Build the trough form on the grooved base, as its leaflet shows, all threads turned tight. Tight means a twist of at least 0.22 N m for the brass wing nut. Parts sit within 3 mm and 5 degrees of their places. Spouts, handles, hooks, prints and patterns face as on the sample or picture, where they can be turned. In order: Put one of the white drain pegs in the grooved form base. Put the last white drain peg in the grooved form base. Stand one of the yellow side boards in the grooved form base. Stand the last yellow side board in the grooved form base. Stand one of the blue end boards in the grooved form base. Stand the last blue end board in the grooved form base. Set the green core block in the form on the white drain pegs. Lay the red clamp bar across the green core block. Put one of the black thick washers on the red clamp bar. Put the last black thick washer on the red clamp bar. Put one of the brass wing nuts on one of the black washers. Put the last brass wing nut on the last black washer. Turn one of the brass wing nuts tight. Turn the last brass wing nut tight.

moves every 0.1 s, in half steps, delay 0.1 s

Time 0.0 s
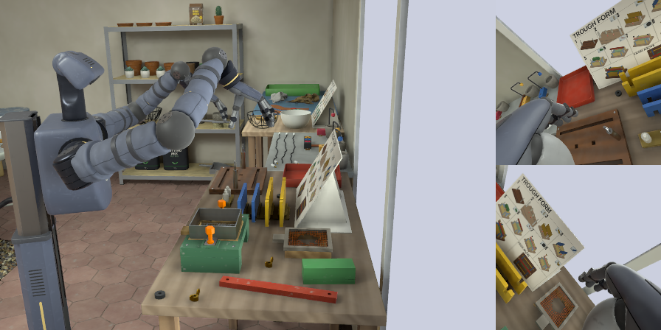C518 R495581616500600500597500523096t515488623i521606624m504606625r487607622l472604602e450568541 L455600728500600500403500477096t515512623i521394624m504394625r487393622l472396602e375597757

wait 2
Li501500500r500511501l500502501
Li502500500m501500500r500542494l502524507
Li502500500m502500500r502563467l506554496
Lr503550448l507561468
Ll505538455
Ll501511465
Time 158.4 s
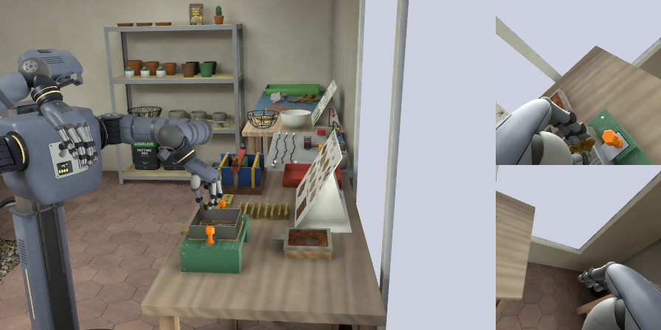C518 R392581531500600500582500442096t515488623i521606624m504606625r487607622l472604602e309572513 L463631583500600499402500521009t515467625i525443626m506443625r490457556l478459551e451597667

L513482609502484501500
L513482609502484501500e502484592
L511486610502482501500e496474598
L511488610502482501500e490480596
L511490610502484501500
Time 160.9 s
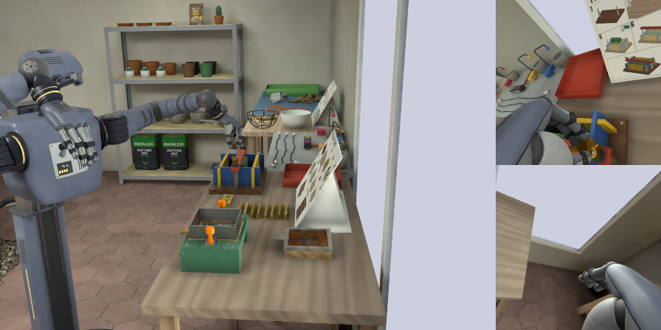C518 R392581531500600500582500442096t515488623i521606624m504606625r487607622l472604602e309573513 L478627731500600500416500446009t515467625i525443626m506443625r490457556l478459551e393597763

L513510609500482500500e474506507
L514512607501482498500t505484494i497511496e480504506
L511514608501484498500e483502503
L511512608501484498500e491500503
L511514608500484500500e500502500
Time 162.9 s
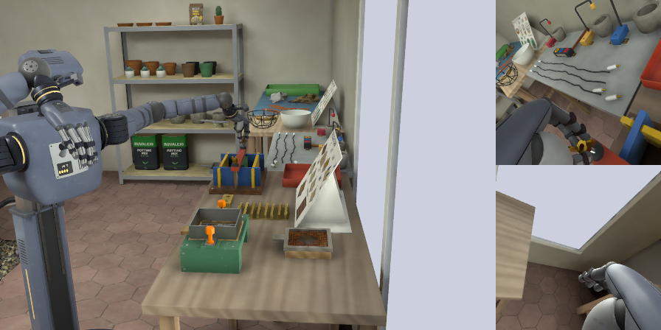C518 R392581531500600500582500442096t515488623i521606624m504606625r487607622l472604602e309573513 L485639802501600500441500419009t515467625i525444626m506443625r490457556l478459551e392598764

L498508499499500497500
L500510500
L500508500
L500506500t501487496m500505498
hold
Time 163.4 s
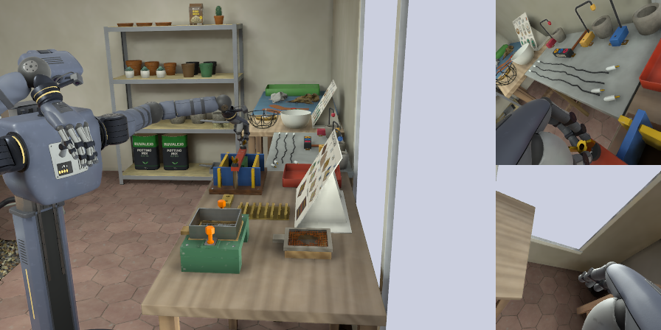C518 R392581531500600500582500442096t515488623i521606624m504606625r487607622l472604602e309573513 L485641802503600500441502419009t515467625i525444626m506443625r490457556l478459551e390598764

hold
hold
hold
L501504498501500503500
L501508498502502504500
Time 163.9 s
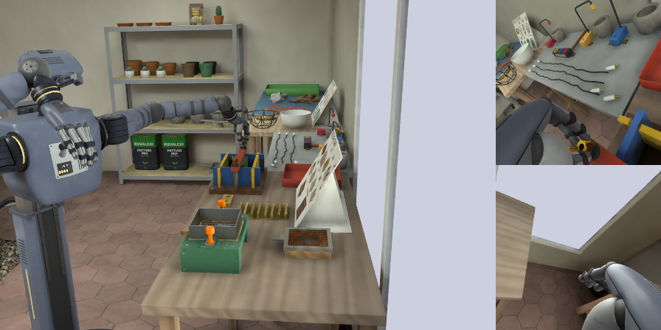C518 R392581531500600500582500442096t515488623i521606624m504606625r487607622l472604602e309573513 L485641802503600500441501419009t515467624i525444626m507442625r490457556l478459551e390598764

L500506500502516504500
L500502500502530501500t503487496m499506497
R498500499 L500500500500536500500m499507497e484516502
L500500500500538500500t502486496i498508497
L500502500500538500500t501485495i497509497
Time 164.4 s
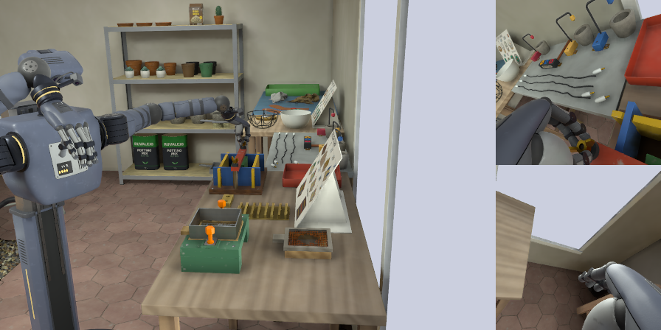C518 R391581531500600500582500442096t515488623i521606624m504606625r487607622l472604602e309573513 L485642802501600501425501433009t516467624i525443626m506443625r490457556l478459551e389599764

L498500499500538500500
L498500499500538500500t501484495i498510497
L500502500500538500500t500485495
L500500500500540500500
L500500500500536500500
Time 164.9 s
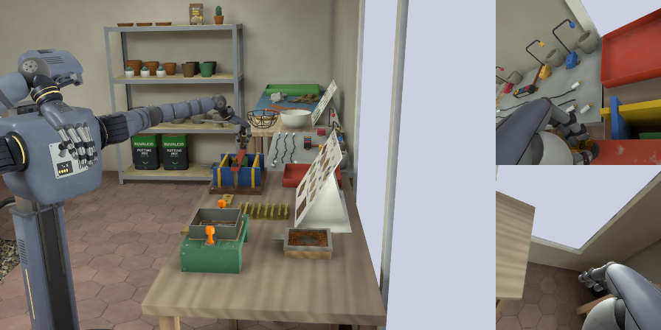C518 R391581531500600500582500442096t515488623i521606624m504606625r487607622l472604602e309573513 L485642802501600500407501464008t516466624i525443626m506443625r490457556l478459551e388602764

L501500498500522500500
hold
L500500500500502500500
hold
hold
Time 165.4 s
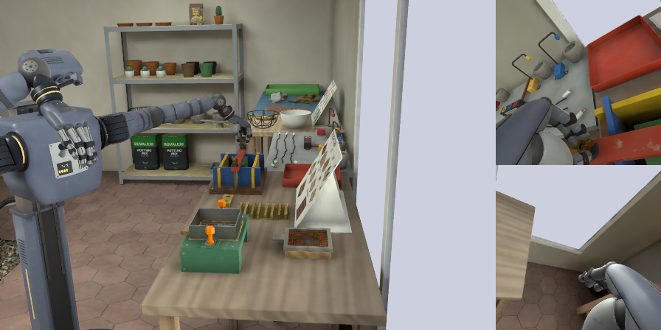C518 R392581531500600500582500442096t515488623i521606624m504606625r487607622l472604602e309573513 L485642802501600500403501477008t516466624i525444626m506443625r490457556l478459551e390603764

Lt500488497i498507498m500505498
Lt500496499i499502499m500502499
Lt500501500i500499500m500499500
Lt500502500i500498500m500498500
Lt500503500i500497500m500496500
Lt500504500i500496500m500495500
Lt500509500i499488499m500490500r500502504l500500503
Lt500505500i499490499l500501503
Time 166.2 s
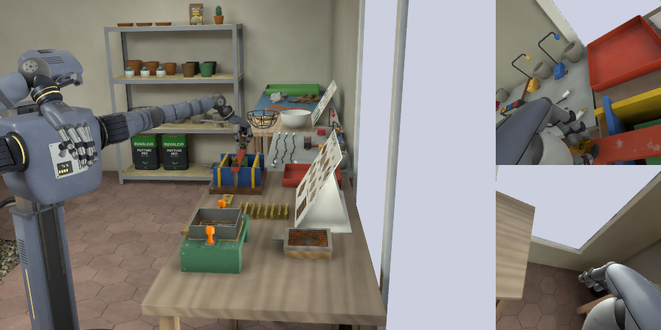C518 R392581531500600500582500442096t515488623i521606624m504606625r487607622l472604602e309573513 L486642802501600500403501477018t516471625i525439626m506438625r490457556l478459551e390603764

Lr500502507l501502506
Li500498500r500500504
Lm501500500r500500504l500500503
Ll500500502
Li500501500r500500502
hold
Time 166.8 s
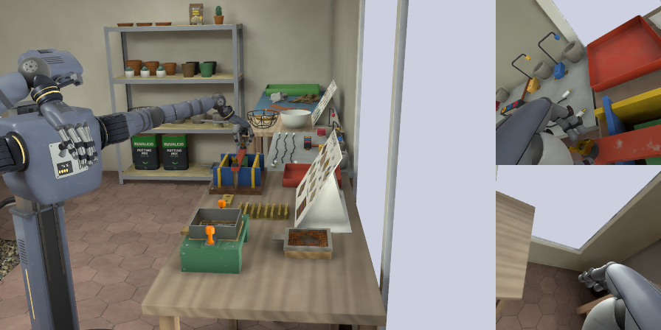C518 R392581531500600500582500442096t515488623i521606624m504606625r487607622l472604602e309573513 L486642802501600500403501477030t515476625i524430626m507431625r490459564l479460559e390603764

Lr500501501l500500501
L498498499r500501501
L498480499
L500460500
L501452498
L500456500
L500472500
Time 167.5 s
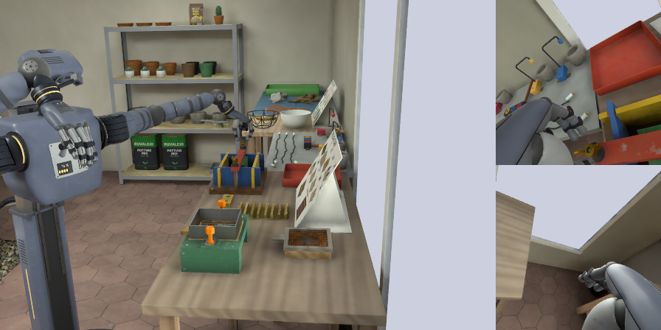C518 R392581531500600500582500442096t515488623i521606624m504606625r487607622l472604602e309573513 L485636802501600500403501477030t515476625i524431626m507431625r490460566l478460559e391601764

hold
hold
L500500500
Li500499500
Lt515493500i500490501m500495502r500500502
Lt539475492i502464497m500476504r499500517l501501506
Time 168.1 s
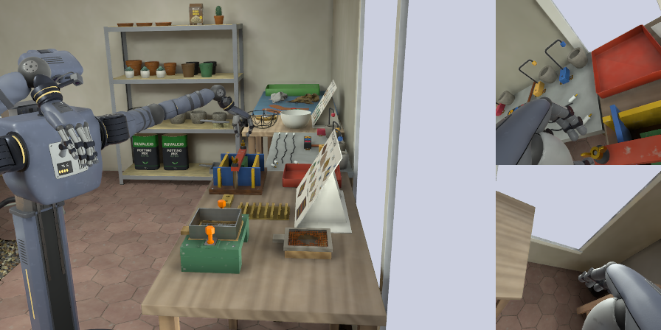C518 R392581531500600500582500442096t515488623i521606624m504606625r487607622l472604602e309573513 L486632802501600500403501477030t515476625i524431626m507431625r490460566l478460559e392600763

Lt549456477i503440482m499443496r496473548l497492530
Lt535443461i502443474m498429480r493422546l487458544
Lt501442456i500464476m498450479r493403514l480423521
Lt487462470m498478485r496425483l483428495
Lt489485488i500496496m499492493r500476488l494468489
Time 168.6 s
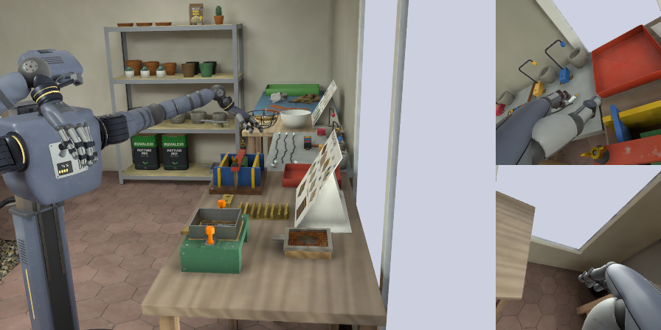C518 R392581531500600500582500442096t515488623i521606624m504606625r487607622l472604602e309573513 L486632802501600500403501477039t571414587i527363603m505357613r483390619l465420605e392600763

Lt499501501i497510510m499502501r501496497l500492494
Lt499514510i491539526m499538518r501521513l501507505
Lt490527514i491572527m500587506r504570509l506536512
Lt477539508i495578513m502593469r506592474l515570493
Lt467544498i499551501m503560452r505567452l516565465
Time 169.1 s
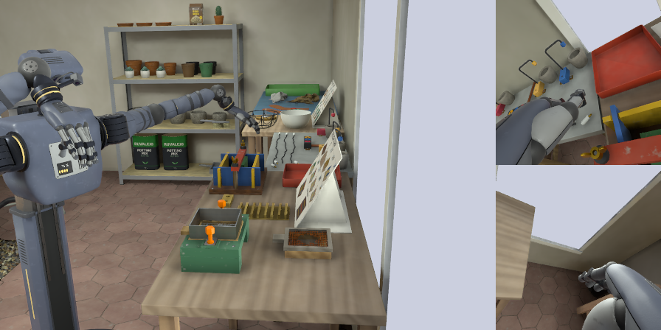C518 R392581531500600500582500442096t515488623i521606624m504606625r487607622l472604602e309573513 L486632802501600500403501477000t555411585i518397625m503396626r484392619l461397600e392600763

Li501522497r502525454l505537461
Li500505499r501504479l505508477
Lt494505496m500501494r501501494l503500491
Lt498502497i500503499r501500498l501500495
L500500500502494497500t499501497i500504499
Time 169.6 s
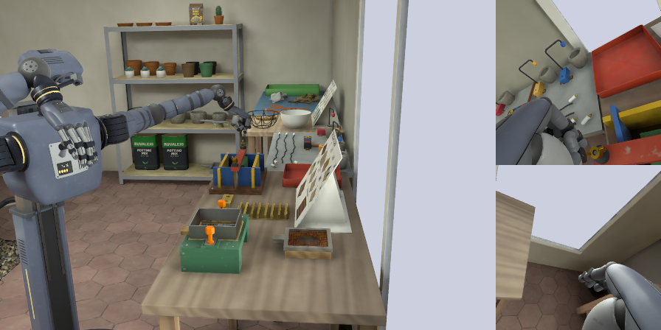C518 R392581531500600500582500442096t515488623i521606624m504606625r487607622l472604602e309573513 L485632802501600500403501477000t522455583i517448626m506456577r490460567l477462563e392600764

L501502498504486493500
L502504497505480489500
L503504495505476484500l500499499
L503506495505474482500
L503506495505472482500
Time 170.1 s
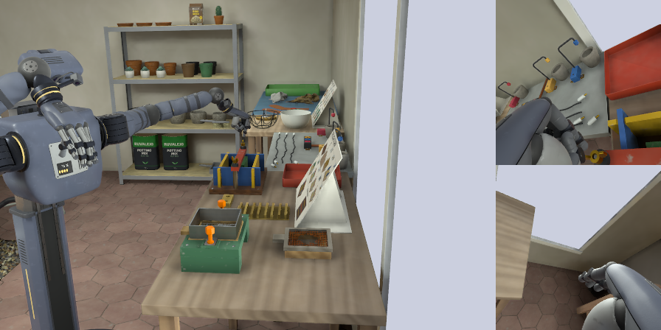C518 R392581531500600500582500442096t515488623i521606624m504606625r487607622l472604602e309573513 L486633802509600504407510464000t522456580i517452625m506457575r490459566l478462560e386601765

L503506495505472482500e473508504
L505506496503472481500
L505504496500472481500
L503504495500474481500
L503504495500480486500
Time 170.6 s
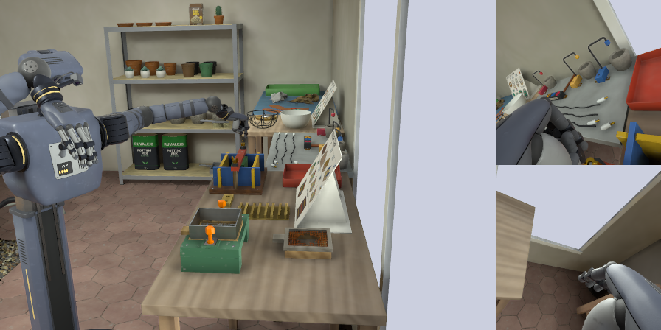C518 R392581531500600500582500442096t515488623i521606624m504606625r487607622l472604602e309573513 L488634801524596512423526442000t522456580i517452625m506457575r490459566l478461559e379603766

L502504497499486490500
L501502498501492496500
L500500500501498498500
hold
L500500500
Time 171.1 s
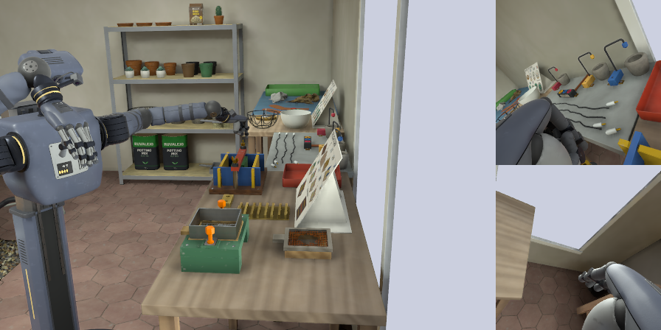C518 R392581531500600500582500442096t515488623i521606624m504606625r487607622l472604602e309573513 L489635800530594516432533435000t522456580i517452625m506457575r490459566l478461559e378605766

L500502500
L500514500
L500526500
L500532500
L498530499
L488518490
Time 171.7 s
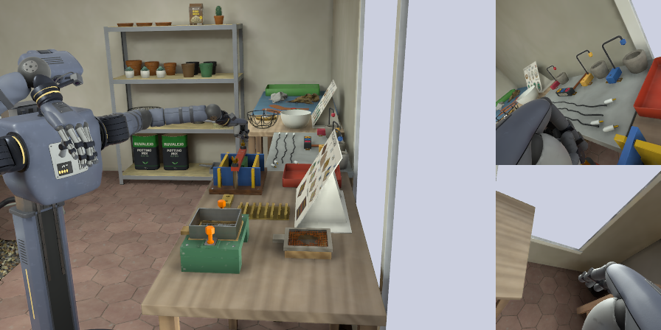C518 R392581531500600500582500442096t515488623i521606624m504606625r487607622l472604602e309573513 L489640800530594516432533435000t522456580i517452625m506457575r490459566l478461559e377606766

L477506480
L467500488e464510500
L463498502
L467500517i500503499
L476500530
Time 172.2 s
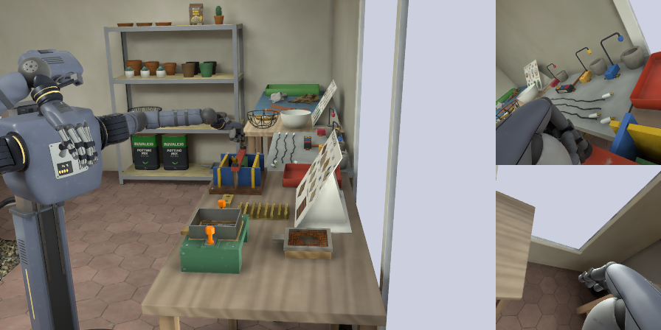C518 R392581531500600500582500442096t515488623i521606624m504606625r487607622l472604602e309573513 L483642798530594516432533435000t522456580i517450625m506457575r490459566l478461559e371608766

L489500538i500502499
L504500541
L521500530
L531502518i499496502
L537502502i499495502
